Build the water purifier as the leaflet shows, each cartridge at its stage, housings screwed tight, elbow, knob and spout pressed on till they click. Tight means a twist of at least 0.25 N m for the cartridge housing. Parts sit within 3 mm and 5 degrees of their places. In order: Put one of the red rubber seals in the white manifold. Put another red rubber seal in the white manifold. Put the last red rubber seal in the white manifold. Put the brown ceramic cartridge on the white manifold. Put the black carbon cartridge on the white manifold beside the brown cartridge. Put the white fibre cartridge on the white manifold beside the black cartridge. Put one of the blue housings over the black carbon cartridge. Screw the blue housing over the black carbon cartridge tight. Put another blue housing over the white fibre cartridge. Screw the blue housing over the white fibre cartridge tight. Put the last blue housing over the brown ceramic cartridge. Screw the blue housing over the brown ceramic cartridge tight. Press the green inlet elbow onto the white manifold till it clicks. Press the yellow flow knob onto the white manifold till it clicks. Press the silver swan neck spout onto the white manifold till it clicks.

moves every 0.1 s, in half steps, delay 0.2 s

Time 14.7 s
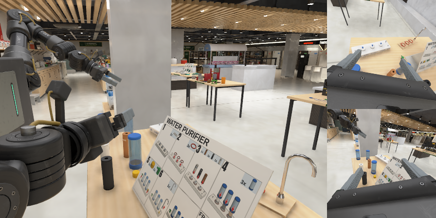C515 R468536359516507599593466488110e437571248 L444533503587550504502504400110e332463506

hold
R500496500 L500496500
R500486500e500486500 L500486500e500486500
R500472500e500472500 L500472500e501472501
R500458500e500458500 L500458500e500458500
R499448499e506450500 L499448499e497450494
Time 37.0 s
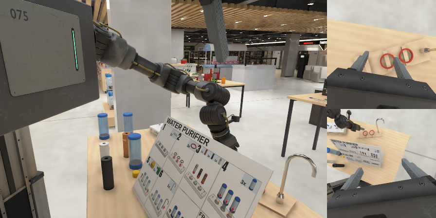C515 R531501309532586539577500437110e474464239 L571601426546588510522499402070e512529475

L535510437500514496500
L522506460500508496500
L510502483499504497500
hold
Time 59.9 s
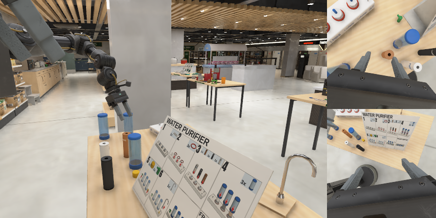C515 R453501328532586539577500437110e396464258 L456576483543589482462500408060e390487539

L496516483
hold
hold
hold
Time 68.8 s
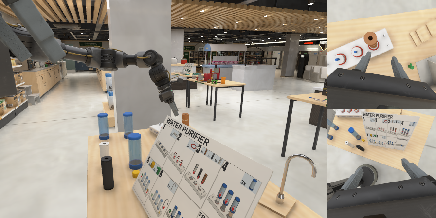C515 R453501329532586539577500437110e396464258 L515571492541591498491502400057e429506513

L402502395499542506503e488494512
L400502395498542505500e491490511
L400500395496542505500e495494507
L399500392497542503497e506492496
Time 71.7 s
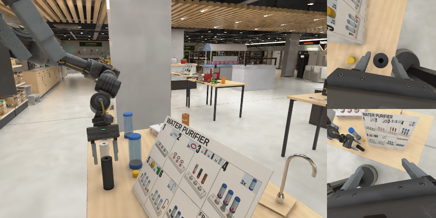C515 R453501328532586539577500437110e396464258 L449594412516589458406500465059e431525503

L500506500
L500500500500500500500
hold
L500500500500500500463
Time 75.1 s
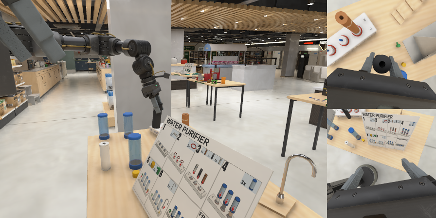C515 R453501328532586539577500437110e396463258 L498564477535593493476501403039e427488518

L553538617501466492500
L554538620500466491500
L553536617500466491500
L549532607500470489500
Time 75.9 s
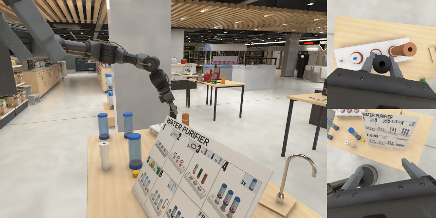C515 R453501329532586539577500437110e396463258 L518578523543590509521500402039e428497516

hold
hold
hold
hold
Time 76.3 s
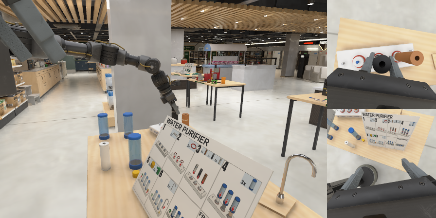C515 R453501328532586539577500437110e396463258 L520580526544589511525500403039e430498514

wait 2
L499500497
L500502496
L500504496
L499508497
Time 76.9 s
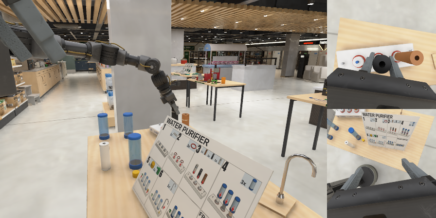C515 R453501328532586539577500437110e396463258 L520580526544589511525500403039e430499514

L500510500
L500512500
L498512499
L498512499
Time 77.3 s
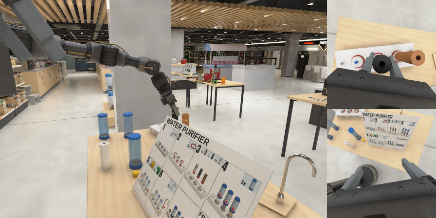C515 R453501328532586539577500437110e396463258 L520582526544589511525500403039e430499514

L500510500
L501510498
L499510497
L498508499
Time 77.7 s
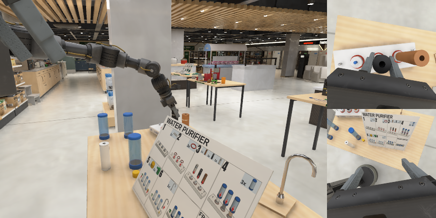C515 R453501328532586539577500437110e396463258 L520584526544589511525500403039e431501513

hold
L500500500
hold
hold
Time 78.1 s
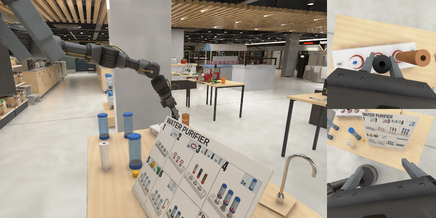C515 R453501328532586539577500437110e396463258 L520585525545589511525500403039e431502513

hold
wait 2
L500500500500500500515
L500500500500500500514
hold
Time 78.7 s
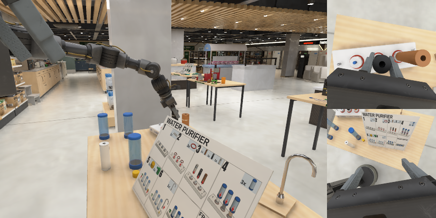C515 R453501328532586539577500437110e396463258 L520585525544589511524500403039e431502513

hold
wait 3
L500490500
L500480500
L497466501500502500500
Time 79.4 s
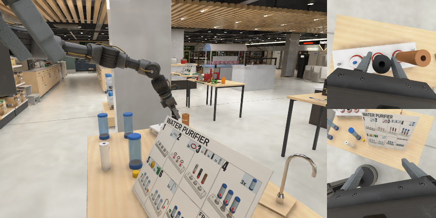C515 R453501328532586539577500437110e396463258 L520585525544589511524500403053e431502513

L490458498501504503500
L475454487502512505500
L459460473503522508504
L438478453501534512500
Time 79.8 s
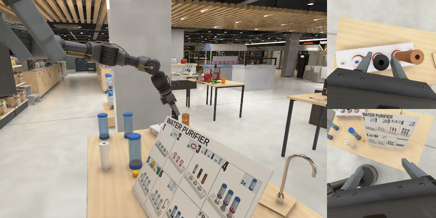C515 R453501328532586539577500437110e396463258 L519579525544589511523500403053e430498515

L419492436502546514500
L406506421502554514500
L400512410502560516500
L400516405500560515500
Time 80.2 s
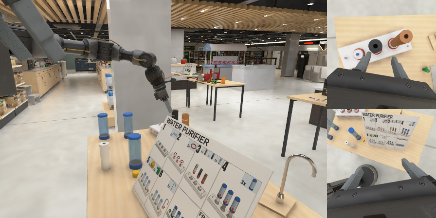C515 R453501328532586539577500437110e396463258 L508574517539592504501503400057e422494522

L399518403499562513500
L398518405496562509500
L396516404494564508500
L398514405493562506500
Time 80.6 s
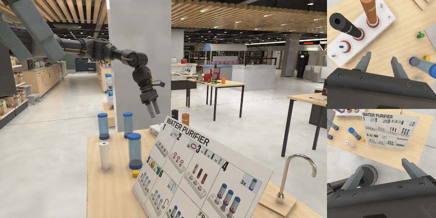C515 R453501328532586539577500437110e396463258 L488576498530595491461503408057e414493528

L398514405492562503504
L398514405490562502500
L398516405489562500500e494500504
L399514403486562496500
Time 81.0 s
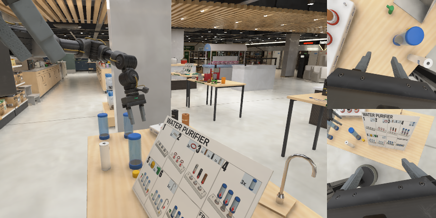C515 R453501328532586539577500437110e396463258 L467579479520595477426499433061e409493531

L404512405485560495500
L413512414485554495500
L431510424485546494503
L453506442489532495500
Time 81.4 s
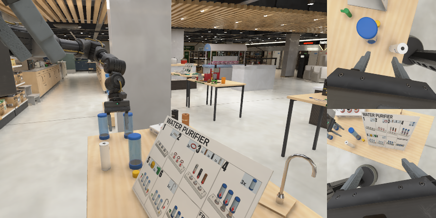C515 R453501328532586539577500437110e396463258 L448582460509593464405497470061e408494532

L471504461493522497500
L487502481496510498496
L494502493
hold
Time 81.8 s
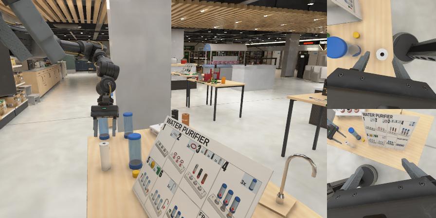C515 R453501328532586539577500437110e396463258 L437583448502590456400500494064e410497530

hold
hold
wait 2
L500510496
L499524493
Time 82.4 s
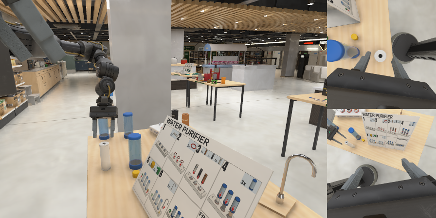C515 R453501328532586539577500437110e396463258 L436584447502589455400500496060e410497530

L501542487500502500500
L503556484
L501560483
L499552487
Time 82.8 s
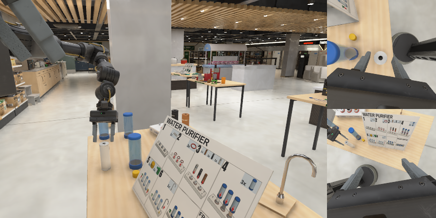C515 R453501328532586539577500437110e396463258 L437590446502589455400500496060e412499528

L501534494498500499500
L499520497
hold
L500502500
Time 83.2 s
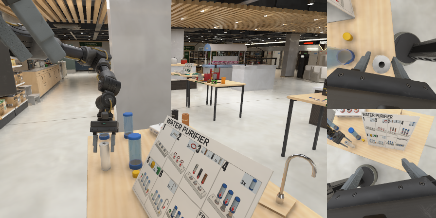C515 R453501328532586539577500437110e396463258 L437599443501589454400500497060e416505525

hold
L500500500500500500462
hold
hold
hold
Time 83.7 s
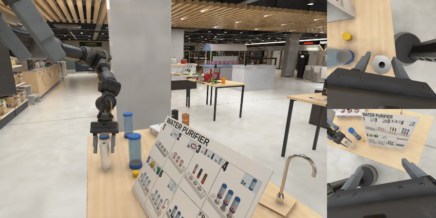C515 R453501328532586539577500437110e396463258 L437600443502589454400500497055e416506525

hold
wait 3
L500490500
L501482503502498501500
L510470513504492502500
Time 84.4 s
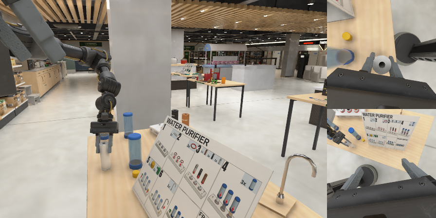C515 R453501328532586539577500437110e396463258 L437600443501589454400500497038e416506525

L520464529505486504500
L536460551508474506500
L550462575510462507500
L564466594514452508500
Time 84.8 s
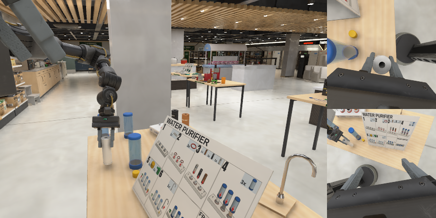C515 R453501328532586539577500437110e396463258 L439593447503590457401498490038e414502527

L573472607514446508500
L578474611515442506500e483468514
L577474613514440504500e484476511
L577472613513440501500e488484508
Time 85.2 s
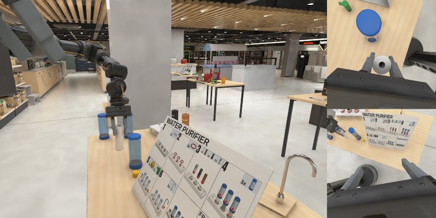C515 R453501328532586539577500437110e396463258 L453587467511594467410495456038e409496531

L578474615511438500500e490486507
L578474615510438498500e497492501
L579474613509440495500e503496499
L577474613507440494500e508494497
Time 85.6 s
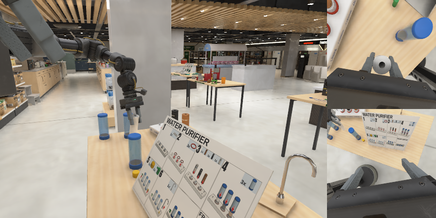C515 R453501328532586539577500437110e396463258 L468581489520596481436498423038e406492533

L579472613506438492500
L579478614505438489500
L577484613504440486500
L578498611501442483500
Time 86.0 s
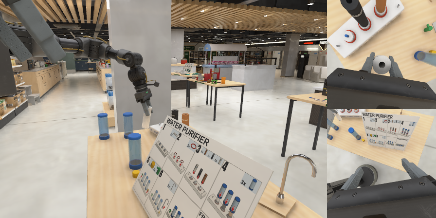C515 R453501328532586539577500437110e396463258 L484576513529595495474503403038e407491532

L576510610501442483500
L568518598499450482500
L558520582498456484500
L540518557501470487500
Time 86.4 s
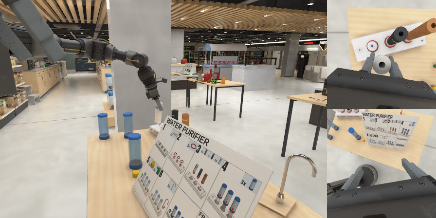C515 R453501329532586539577500437110e396463258 L499576535538592509515503401038e413493529

L527512538501480492500
L513506519
L505502504501496498500
hold
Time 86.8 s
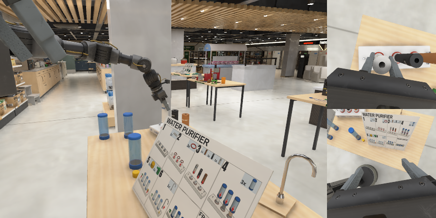C515 R453501328532586539577500437110e396463258 L506579546542589516535500406038e419497524

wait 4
L500500500
L503502499
L503504499498500499500
L501508498
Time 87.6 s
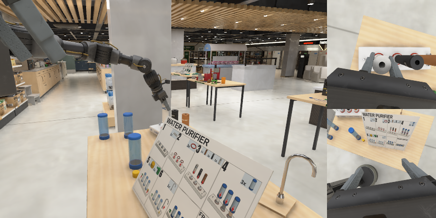C515 R453501328532586539577500437110e396463258 L507580546543589517536500407038e420497524

L500510500
L500512500
L498512499
L500498500
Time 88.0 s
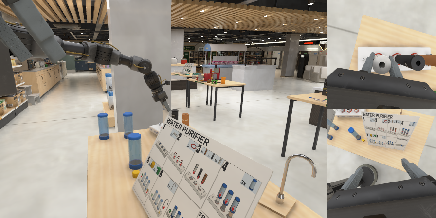C515 R453501328532586539577500437110e396463258 L507581546543589516536500407038e420498523

L500492500
hold
hold
hold
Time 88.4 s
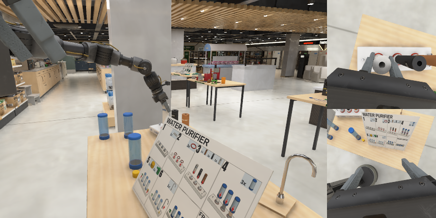C515 R453501329532586539577500437110e396463258 L507582546543589516536500407038e420498523

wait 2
L500504500
L498508499
L498510499
L498512499
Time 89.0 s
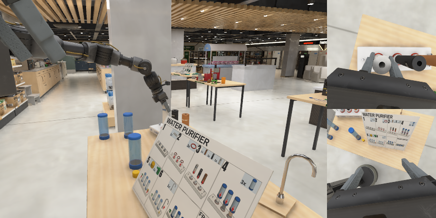C515 R453501328532586539577500437110e396463258 L507582546543589516535500407038e420499523

L500512500503500499500
L500512500
L500508500
hold
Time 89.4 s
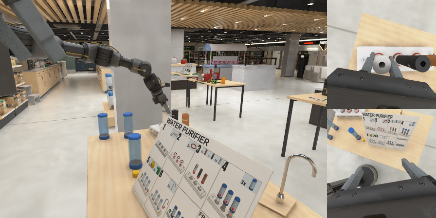C515 R453501328532586539577500437110e396463258 L507585546543589517535500406038e420500523

L500504500
hold
hold
L500500500
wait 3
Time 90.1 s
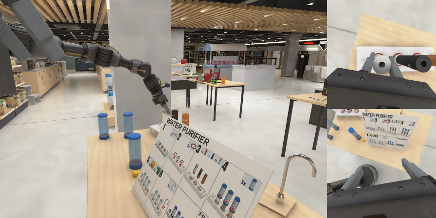C515 R453501328532586539577500437110e396463258 L507585546543588517535501407038e421500522

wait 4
L500502500500500500515
L500504500
hold
L500502500500502500500
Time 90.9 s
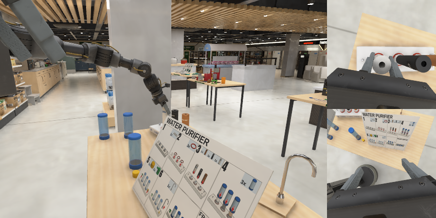C515 R453501328532586539577500437110e396463258 L507585546543589517536500407042e421500522

hold
hold
L500498500
hold
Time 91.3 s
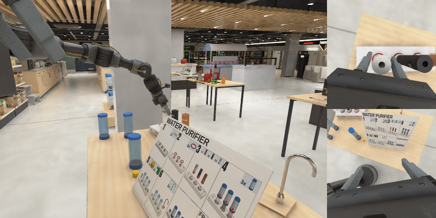C515 R453501328532586539577500437110e396463258 L507586546543589517535501406053e421501522

hold
L500492500
L498482499
L496466500
L491456500499498502505
L476452496497496503500
